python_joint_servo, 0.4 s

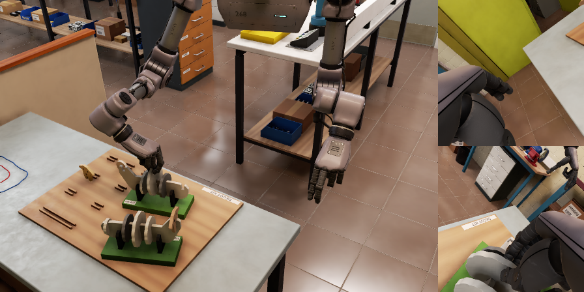R joints 4 25 99 68 -98 -82, 394 -284 162, 1 9 -100, -6 99 9, 2, tips 14 39 124, 21 57 124, 5 56 125, -12 43 56, -28 40 51. L joints -4 0 122 10 -79 -14, 445 240 231, 5 -1 -100, -96 26 -5, 96, tips 15 12 123, 26 -105 124, 5 -106 125, -11 -40 66, -27 -38 60. Torso joints 637. Base. Camera 1378 226 983, -79 -23 -56, -26 96 -3
right.servo_j([0.072, 0.428, 1.727, 1.178, -1.711, -1.433])
right.gripper.move(0.002)
right.move_thumb(0.014, 0.039, 0.124)
right.move_index(0.021, 0.057, 0.124)
right.move_middle(0.005, 0.056, 0.125)
right.move_ring(-0.012, 0.043, 0.056)
right.move_little(-0.028, 0.040, 0.051)
left.servo_j([-0.071, -0.003, 2.122, 0.167, -1.376, -0.238])
left.gripper.move(0.096)
left.move_thumb(0.015, 0.012, 0.123)
left.move_index(0.026, -0.105, 0.124)
left.move_middle(0.005, -0.106, 0.125)
left.move_ring(-0.011, -0.040, 0.066)
left.move_little(-0.027, -0.038, 0.060)
torso.move(0.637)
base.move(0.000, 0.000, 0.000)

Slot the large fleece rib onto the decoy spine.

right.servo_j([0.071, 0.392, 1.685, 1.132, -1.701, -1.472])
right.gripper.move(0.000)
right.move_thumb(0.020, 0.074, 0.105)
right.move_index(0.019, 0.038, 0.115)
right.move_middle(0.005, 0.038, 0.114)
right.move_little(-0.027, 0.039, 0.051)
left.servo_j([-0.071, -0.002, 2.123, 0.168, -1.377, -0.237])
left.move_ring(-0.011, -0.039, 0.067)
